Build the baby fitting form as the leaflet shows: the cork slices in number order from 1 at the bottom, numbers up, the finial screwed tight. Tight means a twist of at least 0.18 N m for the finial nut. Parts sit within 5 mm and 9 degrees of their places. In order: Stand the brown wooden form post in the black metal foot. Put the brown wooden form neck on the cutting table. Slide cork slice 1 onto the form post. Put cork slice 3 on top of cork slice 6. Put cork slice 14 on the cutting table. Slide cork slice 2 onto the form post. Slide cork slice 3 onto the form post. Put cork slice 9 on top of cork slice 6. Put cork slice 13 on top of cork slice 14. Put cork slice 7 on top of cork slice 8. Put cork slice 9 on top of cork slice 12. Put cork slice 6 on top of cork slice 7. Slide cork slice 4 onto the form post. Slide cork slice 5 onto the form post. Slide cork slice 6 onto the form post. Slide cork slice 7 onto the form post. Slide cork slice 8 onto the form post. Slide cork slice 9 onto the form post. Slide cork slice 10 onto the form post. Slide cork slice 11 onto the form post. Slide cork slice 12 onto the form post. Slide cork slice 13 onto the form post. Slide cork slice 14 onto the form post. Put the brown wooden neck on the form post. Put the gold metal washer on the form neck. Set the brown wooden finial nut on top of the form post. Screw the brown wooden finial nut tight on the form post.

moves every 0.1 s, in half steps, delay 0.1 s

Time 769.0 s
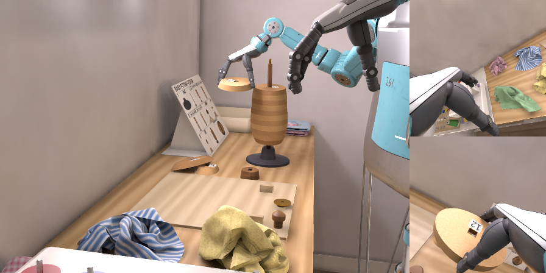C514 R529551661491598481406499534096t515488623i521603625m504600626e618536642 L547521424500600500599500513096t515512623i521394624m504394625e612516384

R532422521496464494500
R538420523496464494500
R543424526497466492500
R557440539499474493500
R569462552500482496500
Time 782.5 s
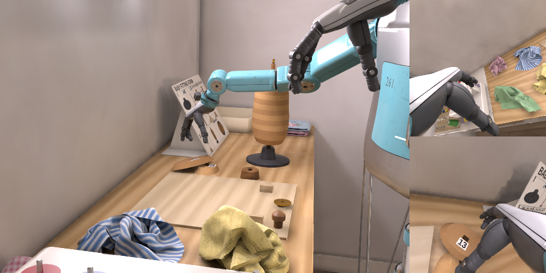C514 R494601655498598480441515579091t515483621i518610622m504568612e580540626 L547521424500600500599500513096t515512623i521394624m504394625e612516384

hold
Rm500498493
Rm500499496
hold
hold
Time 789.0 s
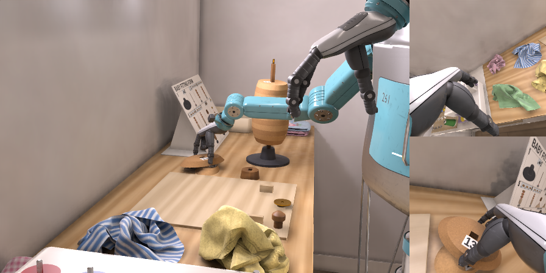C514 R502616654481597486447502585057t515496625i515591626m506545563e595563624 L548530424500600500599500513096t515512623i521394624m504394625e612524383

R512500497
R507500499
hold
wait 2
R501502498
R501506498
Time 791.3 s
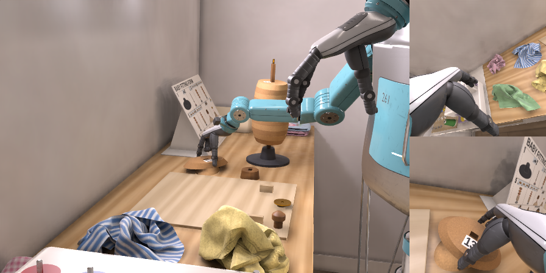C514 R505618654480597487446500584063t515492624i515595626m506545563e600565624 L547530424500600500599500513096t515512623i521394624m504394625e612524383

R500496500t500499500i500506499m500498508
R500478500498498495500t500496499i500506498m500500506
R502462501494498489500t500496499m500501504
R502462501490498483500m500501503
R502476501490498483500
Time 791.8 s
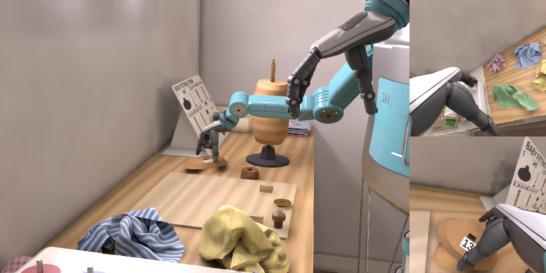C514 R505613654483597485446503584069t515490624i515603625m506543572e599563625 L547530424500600500599500513096t515512623i521394624m504394625e612524383

R500488500494498489500
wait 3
R500500500
hold
hold
Rt500496499i501507498m499501505
Rt499489495i503515493m498512524
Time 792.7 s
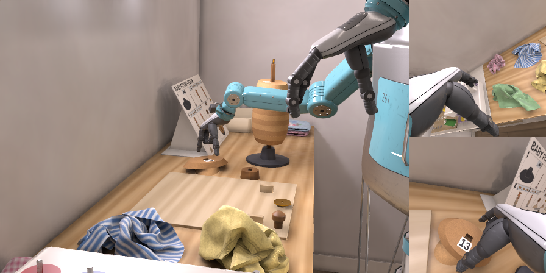C514 R506610653492598481446512583070t515488623i515603625m506544574e595560627 L547530424500600500599500513096t515512623i521394624m504394625e612524383

Rt498483490i505521488m497546540
Rt501481486i505521485m498577530
Rt502485488i504515488m499576510
Rt502491492i502509492
Rt498496496i501504496
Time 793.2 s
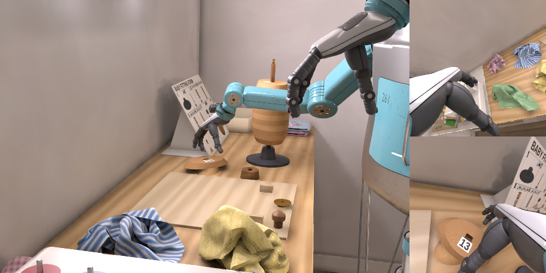C514 R506610653492598481446512583096t515467610i520626611m503612615e595560627 L547530424500600500599500513096t515512623i521394624m504394625e612524383

hold
R500502500t499502502i500495504m501497503
R500512500t501508507i500489509m501491508
R502522501500498500500t501512509i500488510m500487510
R500526500t501511508i500487509m500487509
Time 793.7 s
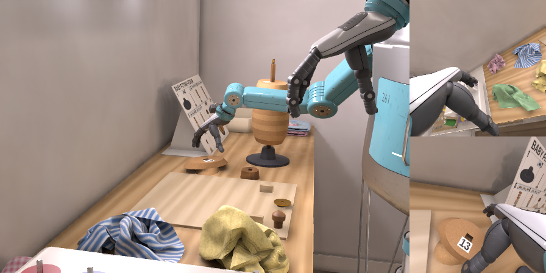C514 R506611653492598481446512583096t515466609i521625611m504627612e595560627 L548530424500600500599500513096t515512623i521394624m504394625e612524383

R500526500t500509505i500488508m500487508
R500524500t500505503i500494503m500495503
R502524501t500504502i500494503m500495503
R500522500t500504502m500497502
R500520500t500505503
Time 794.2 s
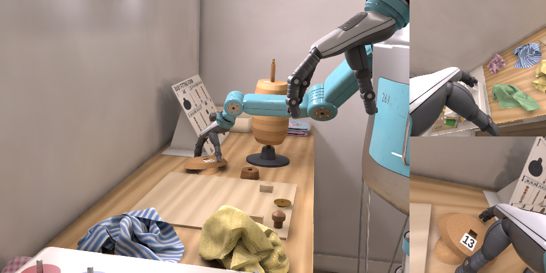C514 R506618654492598481445512583096t515479618i521610621m504612622e595562625 L547530424500600500599500513096t515512623i521394624m504394625e612524383

R500512500t500501501i500498501
R500506500t500507502i500492503m500495501
Rt500502501i500501500m500499500
Rt500507502i500498500m500497500
Rt500499500i500493501m500499501
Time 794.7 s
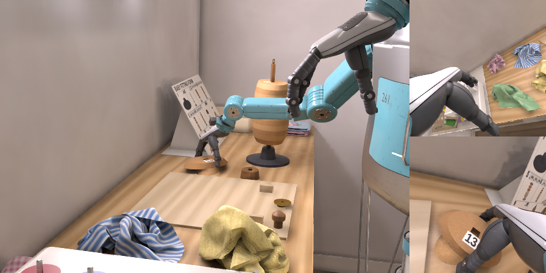C514 R506621653492598481445512583096t515486621i521604624m504607624e594563624 L547530424500600500599500513096t515512623i521394624m504394625e612524383

Rt500504502m500493501
Rt500507502m500491501
Ri500492501m500488501
Rt500507501i500488500m500487500
Rt500503501i500499500m500488500
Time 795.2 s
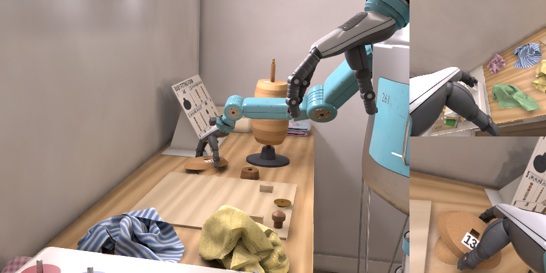C514 R506621653492598481445512583090t515492624i521597625m504598625e594563624 L547530424500600500599500513096t515512623i521394624m504394625e612524383

Rt500510502i500498501m500501500
Rt501521503i500494501m500503500
Rt501528502i499484501m500501500
Rt501527501i499481501m500495499
Rt501527501i499480501m500494500
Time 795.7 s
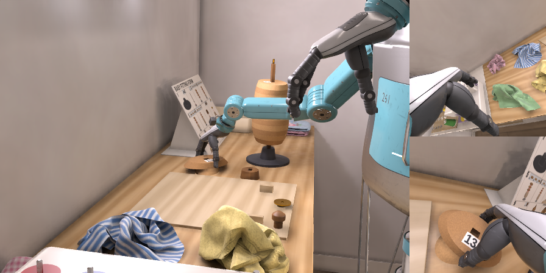C514 R506620653492598480445512583084t515496624i521597625m504593625e594562624 L548530423500600500599500513096t515512623i521394624m504394625e612524383

Ri499479501
hold
hold
R500500500
R500496500500500500500
R500492500
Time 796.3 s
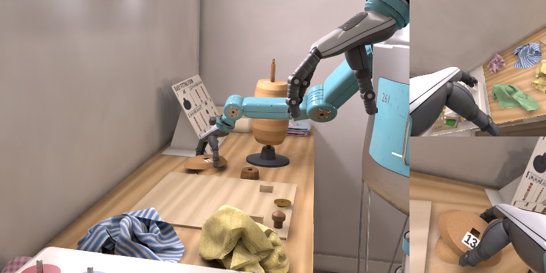C514 R506620653492598480445512583081t515496625i521596625m504590625e594562624 L547530424500600500599500513096t515512623i521394624m504394625e612524383

R500490500
R500488500
R500488500
R500488500t503527501m500498500
R500490500
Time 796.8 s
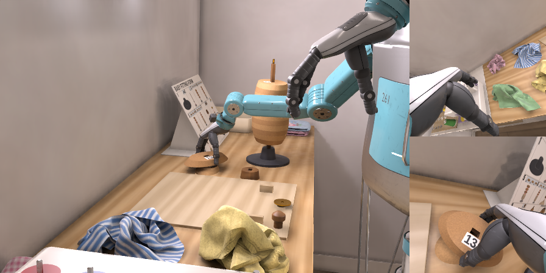C514 R506618653492598480445512583081t514497624i521596625m504589625e595562625 L547530424500600500599500513096t515512623i521394624m504394625e612524383

hold
hold
hold
R498494499e501492507
R500490500
R500480500
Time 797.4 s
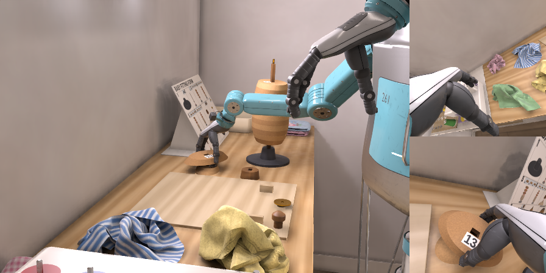C514 R506616653492598480445512583081t515497625i521596625m504589625e595561626 L547530424500600500599500513096t515512623i521394624m504394625e612524383

R500472500
R500462500
R502452501501496498500
R505442502504492495500t504526501
R507434503506488492500
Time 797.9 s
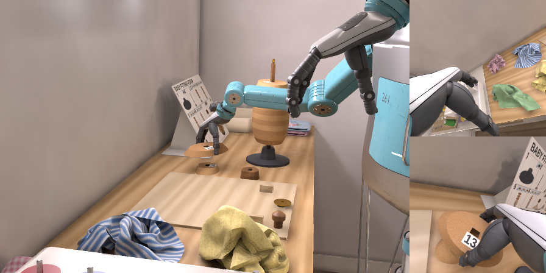C514 R506608653492598481444512582081t515497625i521596625m504589625e596558628 L547530424500600500599500513096t515512623i521394624m504394625e612524383

R511426505507482490500
R516418507507474490500
R526410511505468489500
R530402516503466488500
R533398519500464489500t501526501m500499500
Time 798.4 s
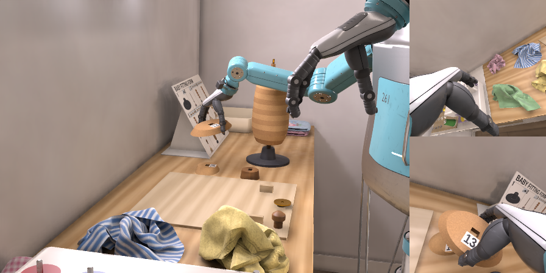C514 R510587655504599487430512570081t516496625i521596625m504589626e598549636 L547530424500600500599500513096t515512623i521394624m504394625e612524383

R537398521497464492500
R540400522493462495500
R544402524491462496500
R545404527491464496500
R545406527490464498500
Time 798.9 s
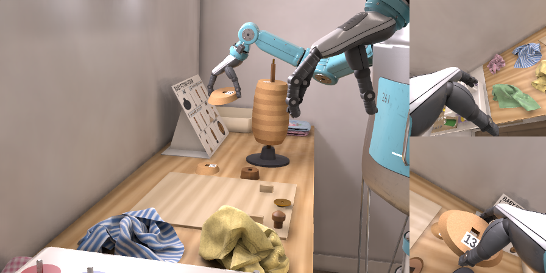C514 R521560661514598487411518543081t516496625i521596625m504589626e602535644 L548530424500600500599500513096t515512623i521394624m504394625e612524383

R545408527489464500500
R547410527488464501500
R547412527488464501500
R551416529488466501500
R567434536490472502500
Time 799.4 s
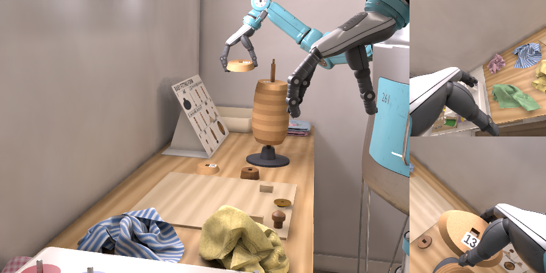C514 R534536668519597484402520509081t516496625i521596625m504589626e602521647 L547530424500600500599500513096t515512623i521394624m504394625e612524383

R578454541493480501500
R567478536496488500500
R550496526e510500502
R539504520e518502504
R538504519e525494507
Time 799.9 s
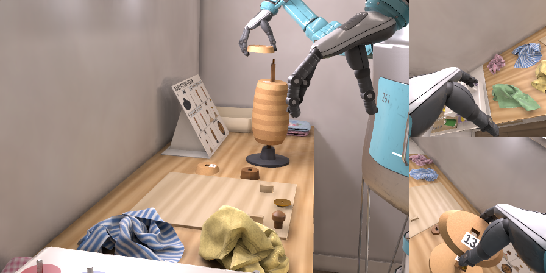C514 R550525677519596481402518491081t515496625i521596625m504589626e603514648 L548530424500600500599500513096t515512623i521394624m504394625e612524383

R538502519e528494506
R538502519e528494506
R533502519e524494504
R527500514t501526501i499479501e516496503
R516500509e510498502
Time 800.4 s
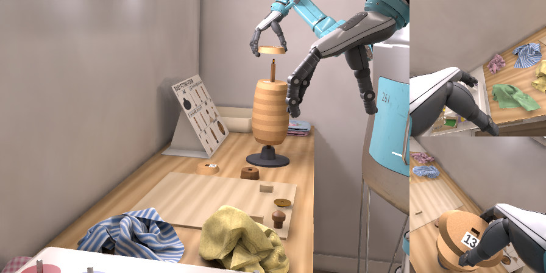C514 R560526682520596481402518491081t515496625i521596625m504589626e610513649 L547530424500600500599500513096t515512623i521394624m504394625e612524383

hold
hold
hold
R479500497
R456500496
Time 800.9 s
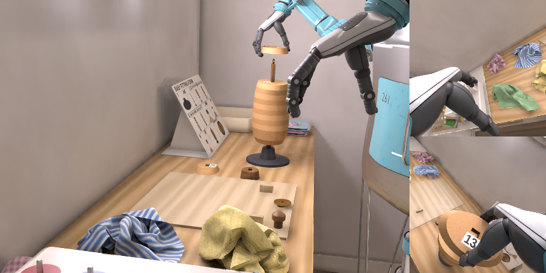C514 R562526683520596481402519492081t515497625i521596625m504589626e611512649 L547530424500600500599500513096t515512623i521394624m504394625e612524383

R441500496
R436500496501500503500
R443500496
R456500496499500502500
R475500498
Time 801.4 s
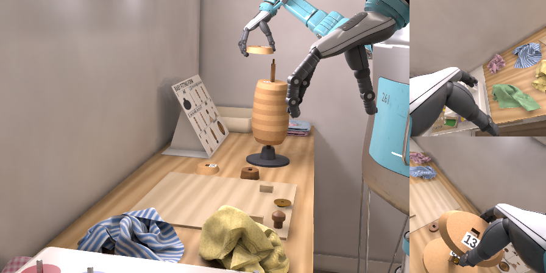C514 R548526682520596481402518491081t515497625i521596625m504589626e603506648 L547530424500600500599500513096t515512623i521394624m504394625e612524383

hold
hold
hold
R522502501
R545506502
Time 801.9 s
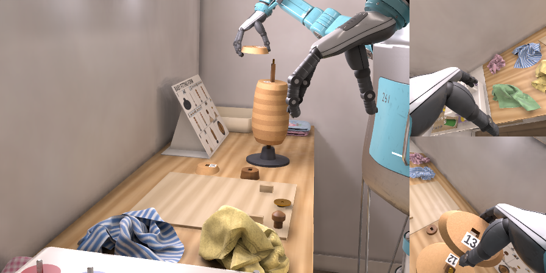C514 R545526681519596481402518491081t515497625i521596625m504589626e601504647 L548530424500600500599500513096t515512623i521394624m504394625e612524383

R561508505
R565508507
R557508505
R545506502
R526504501t503525501
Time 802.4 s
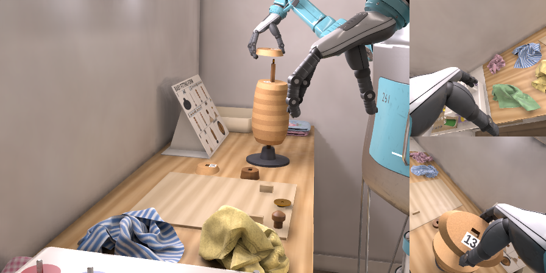C514 R559528683519596481402517492081t515497625i521596625m504589626e611513649 L548530424500600500599500513096t515512623i521394624m504394625e612524383

hold
hold
hold
hold
R500504500500498500500
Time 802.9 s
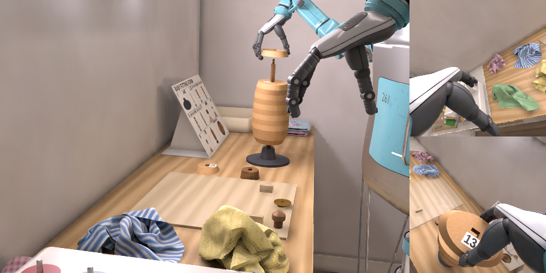C514 R562529683519596481402518491081t515496625i521596625m504589626e612515649 L547530424500600500599500513096t515512623i521394624m504394625e612524383

R499510502
hold
hold
hold
R500500500
R500504500
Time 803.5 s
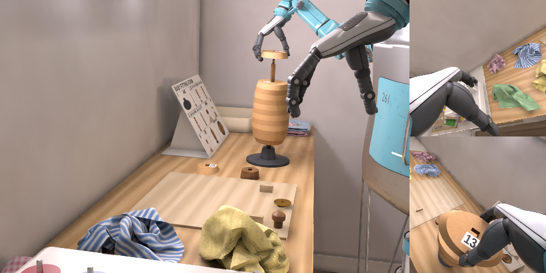C514 R562530683519596481402518491081t515496625i521596625m504589626e612515649 L547530424500600500599500513096t515512623i521394624m504394625e612524383

R500508500
R500508500e511500500
R500508500
R501508498
R500508500
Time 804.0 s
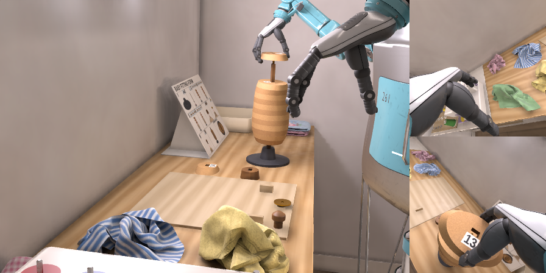C514 R562532683519596481402518491081t515496625i521596625m504589626e614515649 L547530424500600500599500513096t515512623i521394624m504394625e612524383

R500510500
R500510500
R500510500
R500512500
R500512500
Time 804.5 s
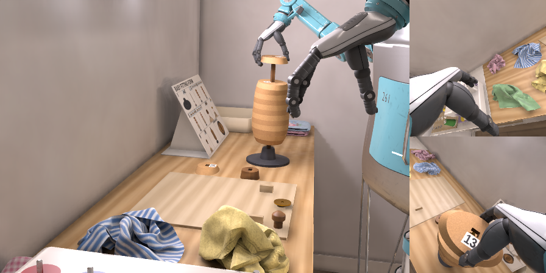C514 R562535683519596481402518491081t515496625i521596625m504589626e615517649 L547530424500600500599500513096t515512623i521394624m504394625e612524383

R500512500
R500512500
R500510500
R500510500t501524501i498478501m501499500
hold
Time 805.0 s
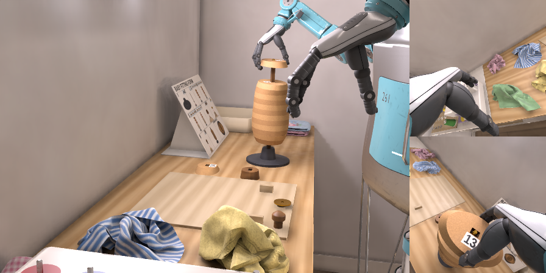C514 R562538683519596481402518491081t515496625i521596625m504589626e616518649 L547530424500600500599500513096t515512623i521394624m504394625e612524383

hold
R500500500
hold
R500502500
R500514500
R500530500
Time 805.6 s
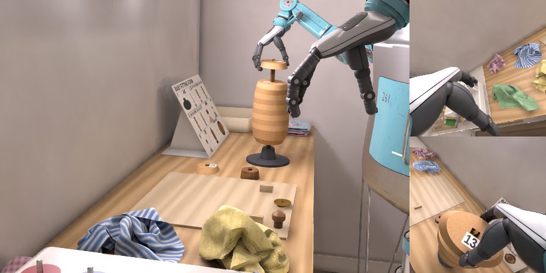C514 R562539683519596481402518491081t515496624i520596625m505589626e617519649 L547530424500600500599500513096t515512623i521394624m504394625e612524383

R502536501
R500532500
R500524500
R500518500
R500512500
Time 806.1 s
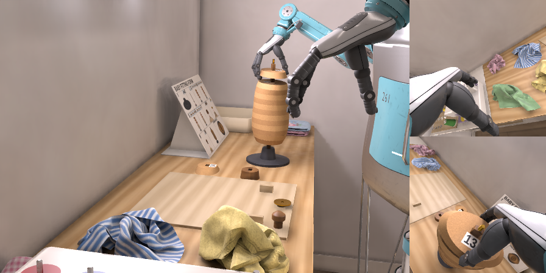C514 R562547683519596481402518491081t515496624i520596625m505589626e619523648 L547530424500600500599500513096t515512623i521394624m504394625e612524383

R500504500
hold
hold
R502506501t501514501i500487501
R502508501t500502500i500498500
R502512501t500499500i500501500m500501500
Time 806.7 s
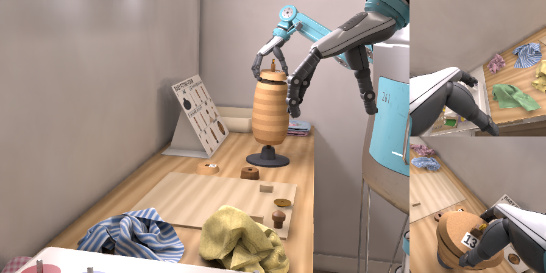C514 R562548683519596481402517490081t515495624i520595625m505588625e620523648 L548530423500600500599500513096t515512623i521394624m504394625e612524383

R502514501t500499500i500502500m500503500
Rt500499501i500502501m500504501
Rt500498500i500502500m500505501
Rt501494499i500505500m499512501
Rt500489496i500512497m499524500
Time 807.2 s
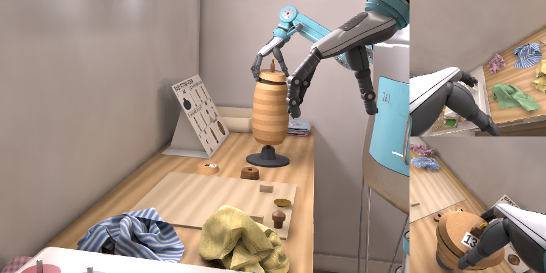C514 R562548683517597482402516490087t515492624i520600625m505589624e620524648 L548530423500600500599500513096t515512623i521394624m504394625e612524383

Rt500487494i501515495m498529497
Rt500492496i501510495m498528495
Rt500498498i501507496m498523493
Ri500499500m500502499
Ri500498500m500492502
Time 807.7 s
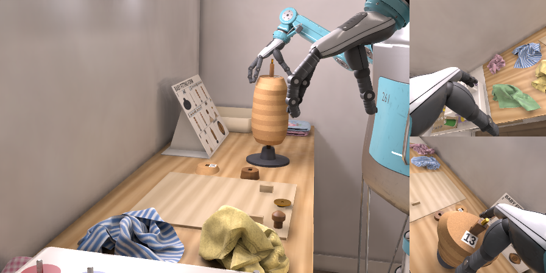C514 R562550683519596481402517491096t515481619i521615620m503623619e620524648 L547530424500600500599500513096t515512623i521394624m504394625e612524383

Rt499501500i500497500m501490503
Rt501500500i500500499m500493502
Rt500501501i500502498
R501496498
R500470489
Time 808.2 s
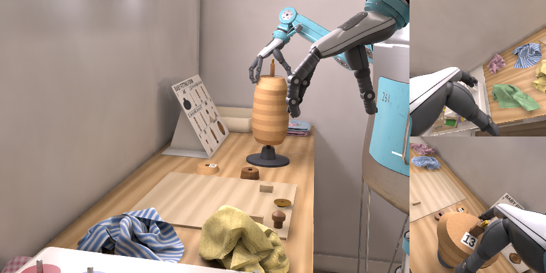C514 R562549683519596481402518491096t515482620i521607623m504612622e620524648 L547530424500600500599500513096t515512623i521394624m504394625e612524383

R501444478
R503448444e521508496
R503476409502500501500e545530492
R496508395505502502500e550548485
R484534399509506504500
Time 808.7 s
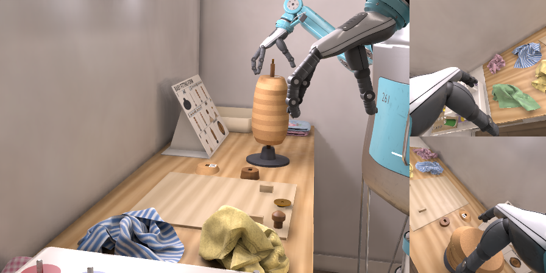C514 R562540669519597483402517491096t515483620i521607624m504612622e624526648 L548530424500600500599500513096t515512623i521394624m504394625e612524383

R466558415515508506500
R454576431518510508500
R446586443519510511500
R444588449518510513500
R441590454517512512500
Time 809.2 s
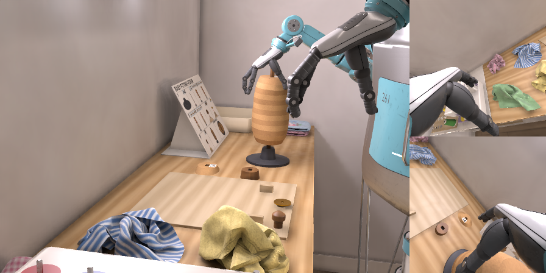C514 R552558650512599498401512502096t515483620i521607624m504612622e633537643 L548530424500600500599500513096t515512623i521394624m504394625e612524383

R439590460515512511500
R438592468512512512500e484504502
R435592473509512510500
R433594483507514510500
R430592495504516511500
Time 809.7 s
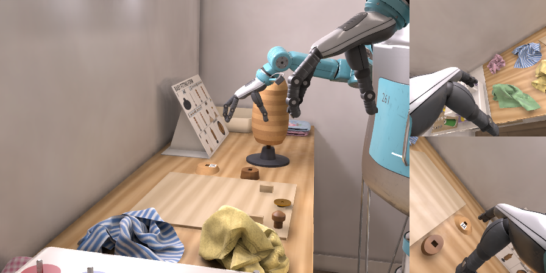C514 R535582641504600508401503514096t515483620i521607624m504612622e630540643 L548530424500600500599500513096t515512623i521394624m504394625e611524383

R430590506500516509500
R427588516497516507500
R428584529491516505500e429532484
R428580538489518504500
R437572538488516503500
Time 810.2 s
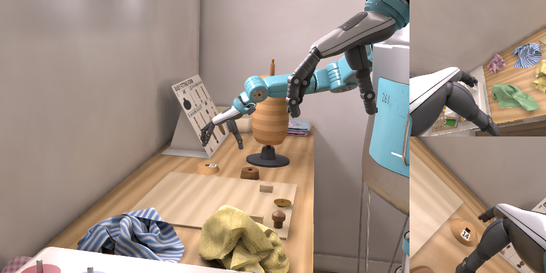C514 R516604645500600505404499530096t515483620i521607624m504612622e613543642 L547530424500600500599500513096t515512623i521394624m504394625e611524383

R447558536490512502500
R468534523493508501500
R488514508
R499504502
hold
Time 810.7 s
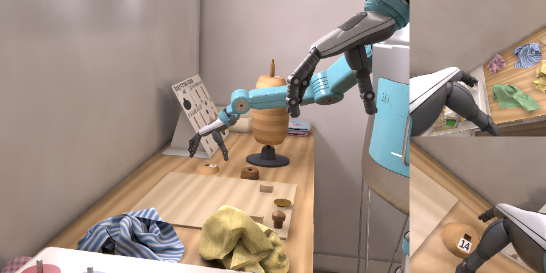C514 R507614650500600498407501537096t515483620i521607624m504612622e600551635 L547530424500600500599500513096t515512623i521394624m504394625e612524383

hold
hold
hold
R500502500
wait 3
Ri500506497
Ri499504498m500488502
Rt501502501i497501499m500457492
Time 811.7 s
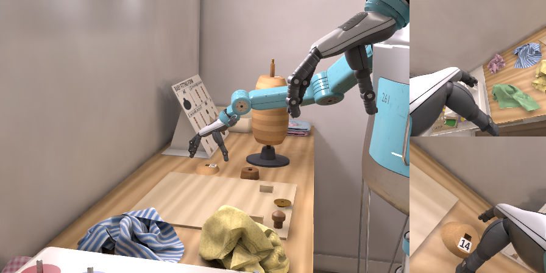C514 R507615651499600498407500537096t515483620i521607623m504612622e600552635 L547530424500600500599500513096t515512623i521394624m504394625e612524383

Rt500505502i495498500m501440470
Rt501506503m502447456
Rt500504502
Rt500501501i499503499m500491481
Rm501498494
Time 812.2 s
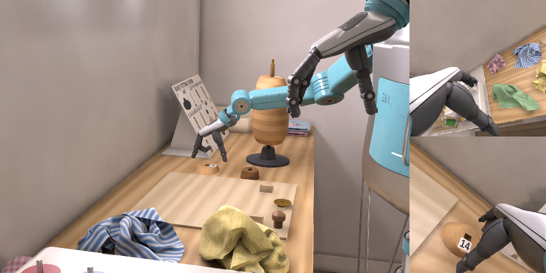C514 R507615651499600498407500537071t515488623i516602625m505546584e600552635 L547530424500600500599500513096t515512623i521394624m504394625e612524383

Rm501499494
R499508502t500505501i500495501
R497526501500498500500i500495501
R497540501t500507501m500500499
R498538499t500504501i500497501
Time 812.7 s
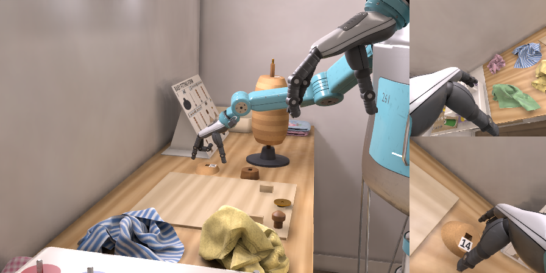C514 R507617651500600498407500537066t515491624i516600625m506543575e600553634 L548530424500600500599500513096t515512623i521394624m504394625e612524383

R500528500t500509502i500491502m500500498
Rt500502501i500497501m499500500
R500504500t500507501i500493501m500500499
Rt500512501i500489501m500500497
Rt500519501i500482501
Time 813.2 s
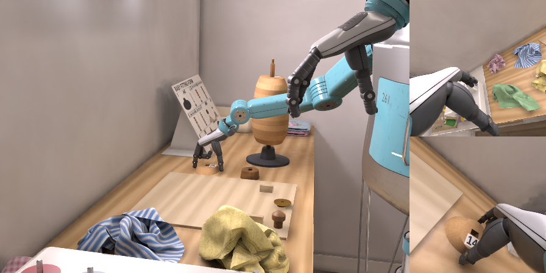C514 R506623651500600498407500536056t515498625i516594627m506543574e598555632 L547530424500600500599500513096t515512623i521394624m504394625e612524383

Rt501525500i501475500m500500497
Rt501525499i501475499m500500497
Rm500500497
Rm500500497
Rt501525499m500500497
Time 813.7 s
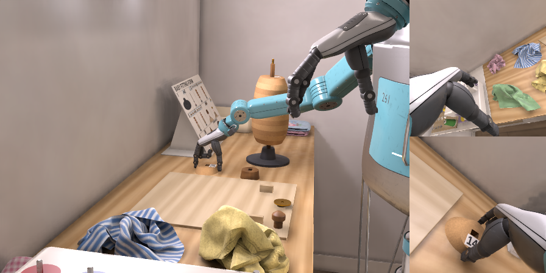C514 R506623651499600498407500536048t515504626i515589627m506544569e598555632 L548530424500600500599500513096t515512623i521394624m504394625e612524383

Ri501475499m500500497
Rm500500497
R500500500
R500498500m500501498
R500494500
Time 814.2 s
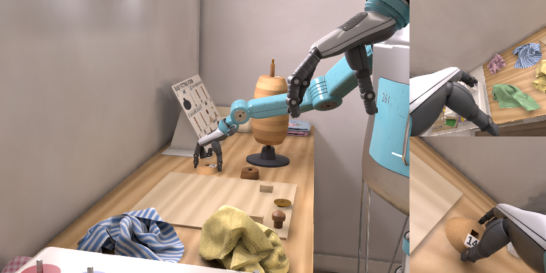C514 R506623651499600498407500536047t515504626i515589627m506544564e598555632 L547530424500600500599500513096t515512623i521394624m504394625e612524383

R500486500
R501482498
R500478496
R498472495
R498468490t502522493i503477491
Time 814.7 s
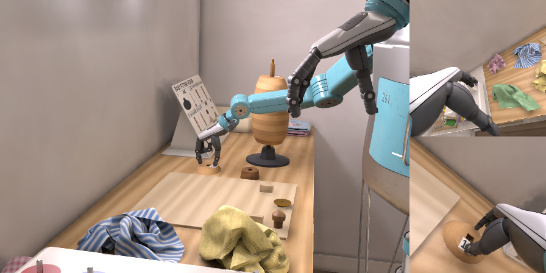C514 R506618650500600498407500536018t516523626i516569627m506545563e599554633 L548530424500600500599500513096t515512623i521394624m504394625e612524383

R495456487t499497499i499504499m500499511
R500500500t499487500i499514500
Rt499481502i498521503
Rm500500502
Rt500495500m500500501
